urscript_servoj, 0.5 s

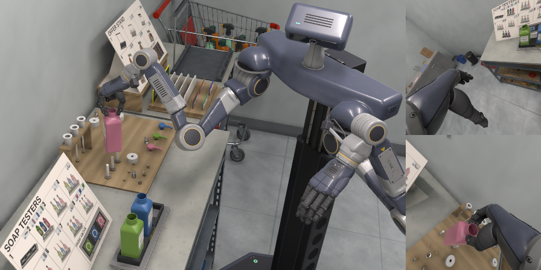R joints 1 65 41 95 -38 -102 -25, 499 -455 278, 0 -1 -100, 81 -59 1, 24, tips 15 26 124, 24 66 125, 6 65 125, -10 42 56, -22 42 51. L joints 80 81 -31 116 87 -115 26, 349 351 381, 0 0 -100, -100 0 0, 96, tips 15 12 123, 21 -106 124, 4 -106 125, -13 -107 122, -28 -104 102. Torso joints 635. Base. Camera 1238 943 1286, -52 -63 -57, -80 60 6
servoj([0.0159, 1.1268, 0.7242, 1.6610, -0.6590, -1.7830, -0.4276]) # right
rq_move(190) # right
set_thumb([0.015, 0.026, 0.124]) # right
set_index([0.024, 0.066, 0.125]) # right
set_middle([0.006, 0.065, 0.125]) # right
set_ring([-0.010, 0.042, 0.056]) # right
set_little([-0.022, 0.042, 0.051]) # right
servoj([1.3909, 1.4214, -0.5325, 2.0231, 1.5249, -2.0133, 0.4522]) # left
rq_move(0) # left
set_thumb([0.015, 0.012, 0.123]) # left
set_index([0.021, -0.106, 0.124]) # left
set_middle([0.004, -0.106, 0.125]) # left
set_ring([-0.013, -0.107, 0.122]) # left
set_little([-0.028, -0.104, 0.102]) # left
set_torso([0.635])
set_base([0.000, 0.000, 0.0000])

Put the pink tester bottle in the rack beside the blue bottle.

servoj([-0.1449, 1.3773, 1.0564, 1.7355, -0.7084, -2.0156, -1.2755]) # right
rq_move(230) # right
set_thumb([0.017, 0.047, 0.118]) # right
set_index([0.022, 0.055, 0.122]) # right
set_middle([0.006, 0.057, 0.121]) # right
set_little([-0.021, 0.041, 0.051]) # right
servoj([1.3907, 1.4232, -0.5310, 2.0205, 1.5260, -2.0137, 0.4513]) # left
